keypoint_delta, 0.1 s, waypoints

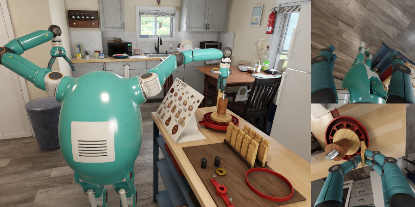R 427 383 1239, 0 100 0, 3 0 100, 4, tips 0 -10 144, 12 11 146, -12 10 146. L -592 267 1256, 0 100 0, 76 0 65, 126, tips 0 75 145, 12 -74 147, -12 -74 147. Base. Camera 605, 0 36 93, 100 -1 0

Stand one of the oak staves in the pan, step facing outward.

R498509501500500506500500497t500526484i500479490m500478489 L501499499 B500500500
